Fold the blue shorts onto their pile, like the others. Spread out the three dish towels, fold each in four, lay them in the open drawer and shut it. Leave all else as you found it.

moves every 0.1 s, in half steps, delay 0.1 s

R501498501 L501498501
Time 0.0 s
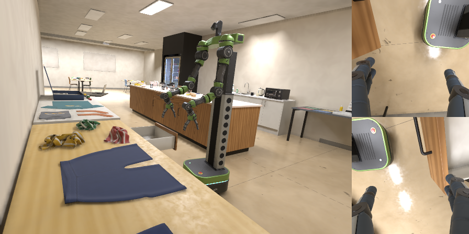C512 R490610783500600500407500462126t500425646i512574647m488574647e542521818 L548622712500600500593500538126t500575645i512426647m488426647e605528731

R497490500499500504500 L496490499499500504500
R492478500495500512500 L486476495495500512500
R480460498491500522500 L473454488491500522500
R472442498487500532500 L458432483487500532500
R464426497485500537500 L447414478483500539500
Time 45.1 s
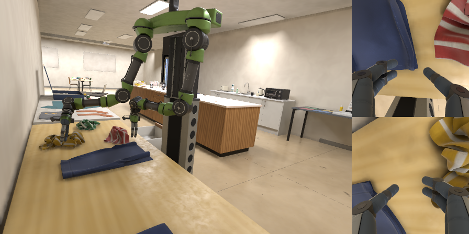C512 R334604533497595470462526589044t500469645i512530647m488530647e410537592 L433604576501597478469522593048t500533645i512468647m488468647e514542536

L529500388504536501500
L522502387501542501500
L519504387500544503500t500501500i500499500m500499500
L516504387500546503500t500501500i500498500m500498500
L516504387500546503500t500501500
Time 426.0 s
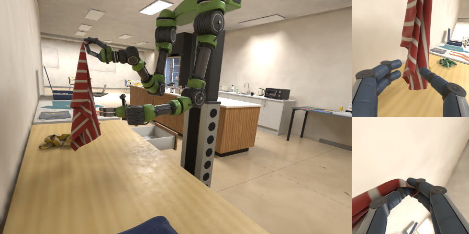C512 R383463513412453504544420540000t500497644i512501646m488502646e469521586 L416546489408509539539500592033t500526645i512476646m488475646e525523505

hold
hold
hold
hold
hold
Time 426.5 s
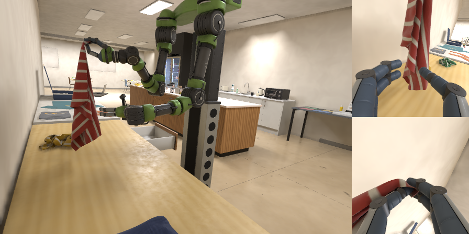C512 R383463513412453504544420540000t500497644i512501646m488502646e469521586 L415546489408509539539500592033t500526645i512476646m488475646e525523505

hold
hold
hold
hold
hold
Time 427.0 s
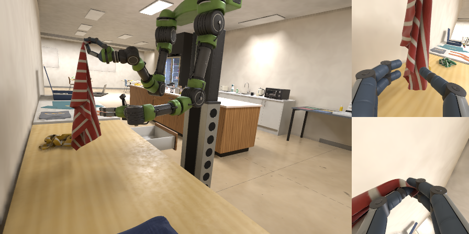C512 R383463513412453504544420540000t500497644i512501646m488502646e469521586 L416546489408509539539500592033t500526645i512476646m488475646e525523505

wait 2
L493488505500492500500
L483478509499484499500t500501500i500499500
L470464515498474496500
L460452523498466496500m500499500
L452442526497460494500i500499500
L450440528498458496500
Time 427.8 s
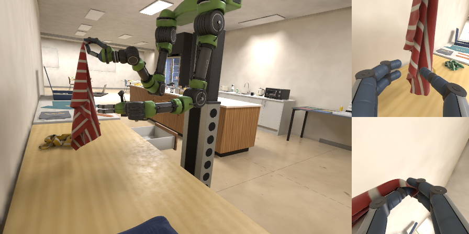C512 R384463513412453504544420540000t500497644i512501646m488502646e469521586 L410541491404511526526500597034t500526645i512475647m488475646e530524510

L451446523498464496500
L456456519500472497500
L458470513
L459480509
L461484507
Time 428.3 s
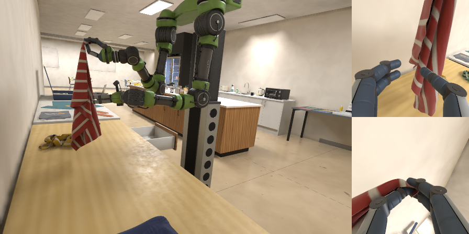C512 R384463513412453504544420540000t500497644i512501646m488502646e469521586 L401532494401514506506500600035t500526645i512474647m488474647e531524513

L462486506
L468488506
L475492507
L485494505
hold
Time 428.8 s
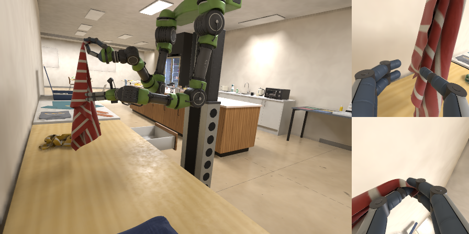C512 R383463513412453504544420540000t500497644i512501646m488502646e469521586 L394530495401514505505500600035t500526645i512474647m488474647e527523511

hold
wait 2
L496498504
L490498505
L485498505
L483500504
